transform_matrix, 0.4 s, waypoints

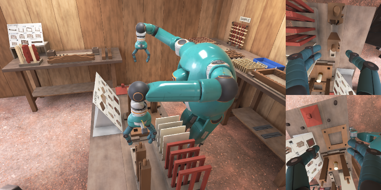R 357 -280 292, 0 1 -100, -99 15 0, 73, tips 0 -46 146, 12 45 146, -12 45 146. L 510 465 230, -1 0 -100, 100 1 -1, 64, tips 0 41 146, 12 -39 146, -12 -40 147. Base. Camera 599 964 766, -17 -83 -53, -98 20 -1
right matrix: -0.153 -0.988 -0.001 0.357 -0.988 0.153 0.007 -0.280 -0.007 0.002 -1.000 0.292; gripper: 0.073; thumb: 0.000 -0.046 0.146; index: 0.012 0.045 0.146; middle: -0.012 0.045 0.146
left matrix: -0.013 1.000 -0.009 0.510 1.000 0.013 -0.003 0.465 -0.003 -0.009 -1.000 0.230; gripper: 0.064; thumb: 0.000 0.041 0.146; index: 0.012 -0.039 0.146; middle: -0.012 -0.040 0.147
base: 0.000 0.000 0.000

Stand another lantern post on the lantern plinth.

right gripper: 0.074; thumb: 0.000 -0.046 0.145
left matrix: -0.015 1.000 -0.001 0.511 1.000 0.015 0.006 0.466 0.006 -0.001 -1.000 0.218; index: 0.012 -0.040 0.146
